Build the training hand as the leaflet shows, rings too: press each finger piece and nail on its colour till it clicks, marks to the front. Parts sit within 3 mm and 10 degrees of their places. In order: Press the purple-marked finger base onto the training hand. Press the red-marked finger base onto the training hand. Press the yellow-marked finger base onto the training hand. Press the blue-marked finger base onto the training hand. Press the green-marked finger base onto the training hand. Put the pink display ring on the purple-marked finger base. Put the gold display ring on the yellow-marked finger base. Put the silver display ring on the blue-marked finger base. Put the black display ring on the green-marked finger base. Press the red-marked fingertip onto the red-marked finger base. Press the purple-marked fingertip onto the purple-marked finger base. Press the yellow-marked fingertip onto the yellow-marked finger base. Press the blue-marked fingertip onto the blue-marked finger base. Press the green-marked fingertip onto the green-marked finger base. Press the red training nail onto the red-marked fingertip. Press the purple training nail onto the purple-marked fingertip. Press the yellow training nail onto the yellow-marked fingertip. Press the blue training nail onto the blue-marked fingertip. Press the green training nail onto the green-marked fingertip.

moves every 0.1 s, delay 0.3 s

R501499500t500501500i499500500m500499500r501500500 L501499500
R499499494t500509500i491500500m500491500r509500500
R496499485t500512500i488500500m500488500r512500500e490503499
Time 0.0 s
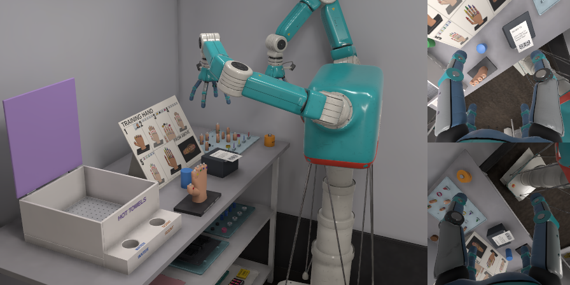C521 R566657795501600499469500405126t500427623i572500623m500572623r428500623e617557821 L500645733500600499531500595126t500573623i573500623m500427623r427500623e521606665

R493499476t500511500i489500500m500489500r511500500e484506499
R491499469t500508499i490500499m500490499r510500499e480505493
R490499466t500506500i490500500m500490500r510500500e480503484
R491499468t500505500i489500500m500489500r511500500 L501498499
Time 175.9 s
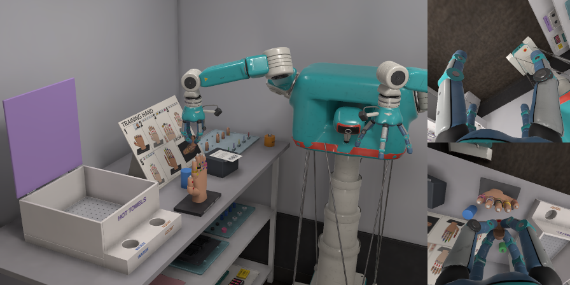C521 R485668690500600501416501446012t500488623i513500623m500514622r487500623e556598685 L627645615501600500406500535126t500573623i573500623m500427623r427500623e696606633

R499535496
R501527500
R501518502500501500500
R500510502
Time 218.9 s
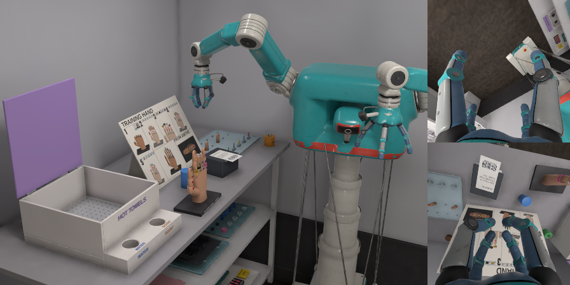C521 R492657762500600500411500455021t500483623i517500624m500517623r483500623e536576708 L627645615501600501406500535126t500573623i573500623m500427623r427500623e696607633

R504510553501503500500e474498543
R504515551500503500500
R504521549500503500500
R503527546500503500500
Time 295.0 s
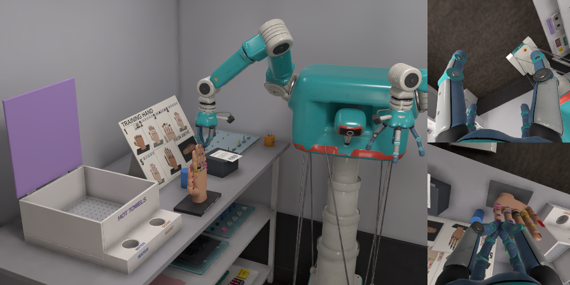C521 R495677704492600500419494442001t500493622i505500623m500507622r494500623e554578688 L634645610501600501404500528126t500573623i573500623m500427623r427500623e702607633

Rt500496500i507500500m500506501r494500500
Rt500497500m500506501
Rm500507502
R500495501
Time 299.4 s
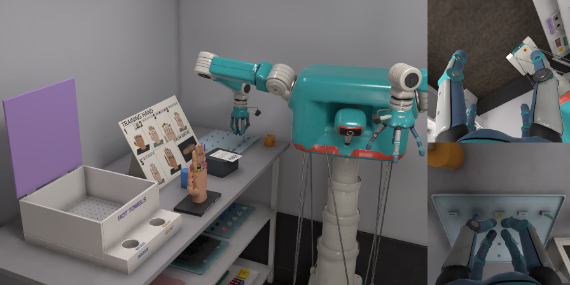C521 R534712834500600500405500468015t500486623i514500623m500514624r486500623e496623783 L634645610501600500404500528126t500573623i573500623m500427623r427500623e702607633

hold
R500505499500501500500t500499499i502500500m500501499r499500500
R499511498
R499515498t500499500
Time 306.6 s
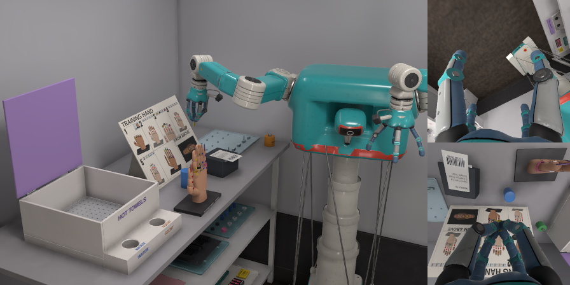C521 R486663735488599507407491466001t500493623i508500623m500508623r493500623e533621675 L634645610501600500404500528126t500573623i573500623m500427623r427500623e702607633

R504490446500500501500
R504490447500499501500
R504492449500499501500e525511497
R504496453500500501500e515524498
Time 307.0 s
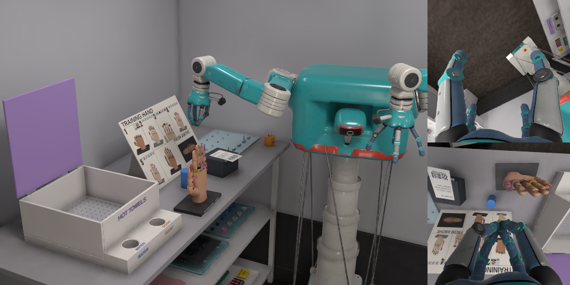C521 R487660714486599508407489465001t500493623i508500623m500508623r493500623e552625669 L634645610501600500404500528126t500573623i573500623m500427623r427500623e702607633

R503508465m501492496r507500496e504535500
R502519480e499539502
R500519492t500506497i492500496m501491495r508500495e500527502
R500514498t500505498i493500497m501492496r507500497e503513501
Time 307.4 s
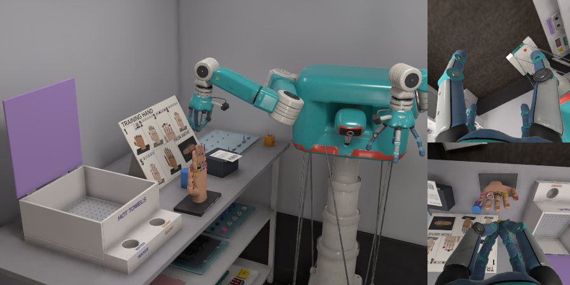C521 R489657689484598509408488464001t500493623i508500623m500508623r493500623e562631667 L634645610501600501404500528126t500573623i573500623m500427623r427500623e702607633

R501506501m501492496e501507501
Rm501492496e501502500
Rm501492496
hold
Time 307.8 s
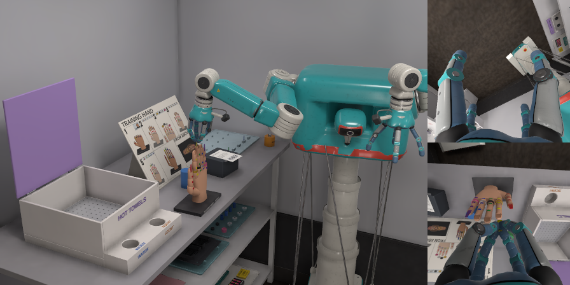C521 R490665685484598508408488464001t500494623i508500623m500508623r493500623e563642668 L634645610501600501404500528126t500573623i573500623m500427623r427500623e702607633

Rm501492496
Rm501492496
Rm501492496
Rm501492496
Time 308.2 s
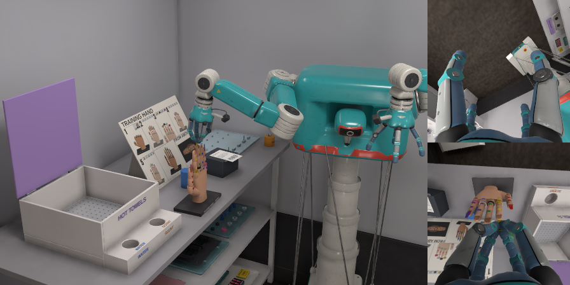C521 R490665685484598508408488464001t500494623i508500624m500508623r493500623e563643668 L634645610501600501404500528126t500573623i573500623m500427623r427500623e702607633

Rm501492496
R500500501m501492496
R500501502501501500500m501492496
R500502502502502499500m502492496
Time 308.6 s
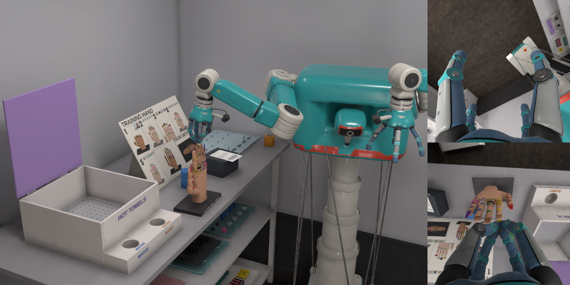C521 R490665685484598508408488464001t500494623i508500624m500508623r493500623e563643668 L634645610501600501404500528126t500573623i573500623m500427623r427500623e702607633

R499502502m502492496
R499503502m502492496
R500503501i492500496m502492496
R501503501m502492496
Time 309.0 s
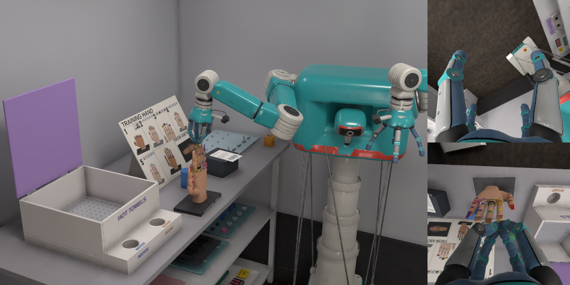C521 R489666686485598510407489465001t500494623i508500624m500508623r493500623e563643668 L634645610501600501404500528126t500573623i573500623m500427623r427500623e702607633

R501503501m502492495
R500503501m502492495
R499503502m502492496
R498502502m502492496
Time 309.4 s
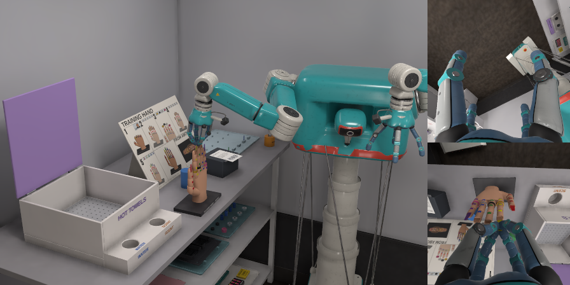C521 R489668686485598510407489465001t500494623i508500623m500508623r493500623e563644668 L634645610501600501404500528126t500573623i573500623m500427623r427500623e702607633

R496501502m502492496r506500496e500494499
R496500502m502492496e500492499
R498500502m502492496e501493499
R499501502m502492496
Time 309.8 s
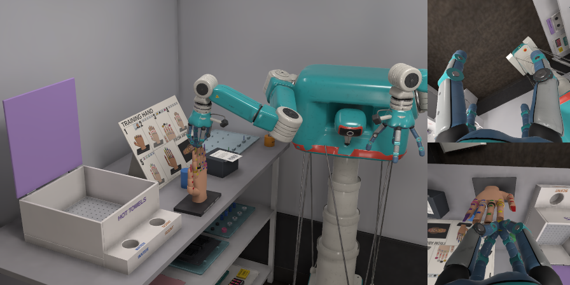C521 R489670686485598510407489465001t500494623i508500623m500508623r493500623e563646668 L634645610501600501404500528126t500573623i573500623m500427623r427500623e702607633

R500501501m502492496
R500501501m502492496r506500497
R500501501m502492496
R500501501m502492496
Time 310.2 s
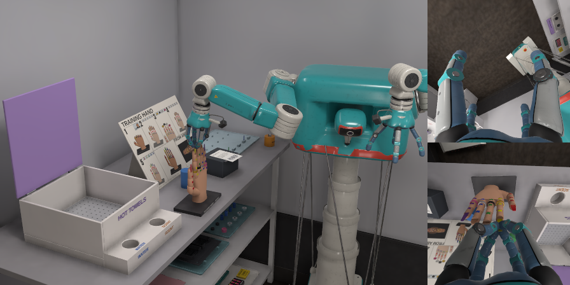C521 R488670686485598510407489465001t500494623i508500623m500508623r493500623e563643668 L634645610501600501404500528126t500573623i573500623m500427623r427500623e702607633

R500501501m502492496
R500500502499500498500m502492495
R499500502498500497500m502492495e496490499
R498500502498500496500m502492495e494486499
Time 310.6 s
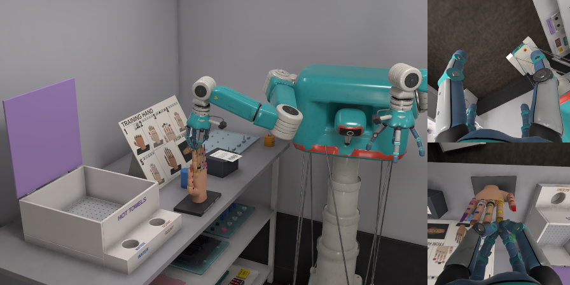C521 R487672686485598510407489465001t500494623i508500623m500508623r493500623e563643668 L634645610501600501404500528126t500573623i573500623m500427623r427500623e702607633

R499499501498500496500m502492496
Rt501505497m502492496e498491499
Rt501505497m502492496
Rt501505497m502492495
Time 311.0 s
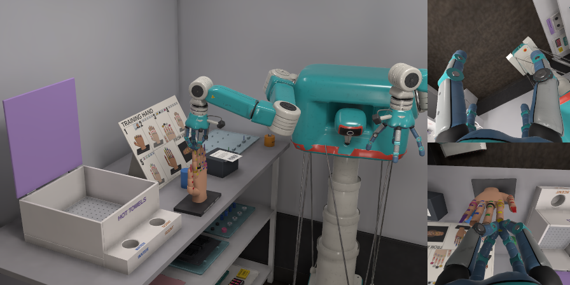C521 R487672687490599508406493466001t500494623i508500623m500508623r493500623e561640668 L634645610500600500404500528126t500573623i573500623m500427623r427500623e702607633

Rm502491495
R500499502t501506497i490500494m502489494r508500496
R500500502t501511494i484500490m503483490r515500491
R500502502501500499500t501515490i478500485m503477484r521500485
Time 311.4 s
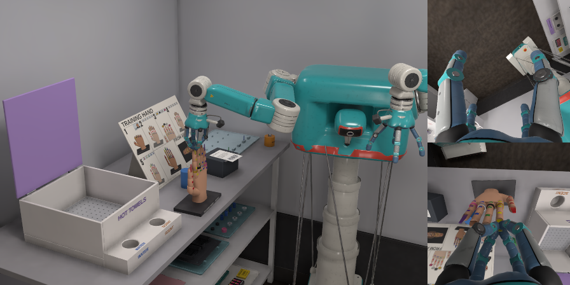C521 R487672687491599507406494466001t500494623i508500623m500508623r493500623e561638668 L634645610501600501404500528126t500573623i573500623m500427623r427500623e702607633

R499503502t501515490m503477484
R499503502t501515490m503478484r520500486
R499504502t501516489i475500482m503475482r522500484
R499505501t501518488i473500479m502473479r524500482
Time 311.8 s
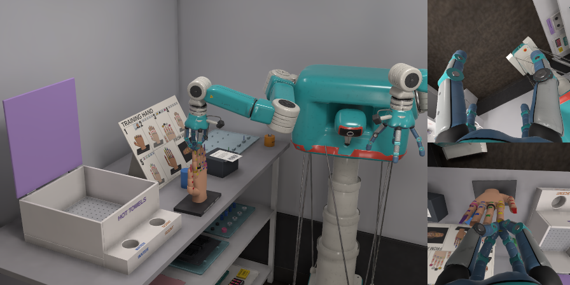C521 R487673687492599508406495466000t500495622i507500623m500507622r495500622e560638668 L634645610501600501404500528126t500573623i573500623m500427623r427500623e702607633

R499506501t501519486i470500476m502471476r526500479
R499507501t501519486m502471476
R499508501t501518487m502471476r527500478
R499509501t500519486m502471477
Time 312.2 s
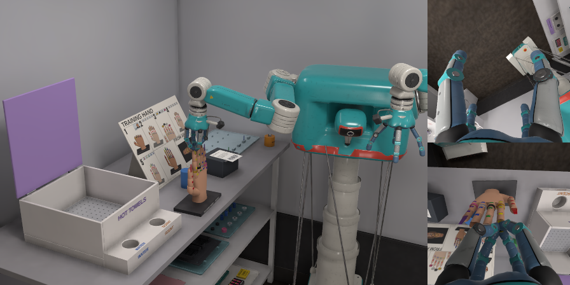C521 R487673687492599508406495466000t500496622i507500623m500507622r496500621e560638668 L635645610500600500404500528126t500573623i573500623m500427623r427500623e702607633

R498510502m502471477
R498499501500500500500m500472478
hold
hold
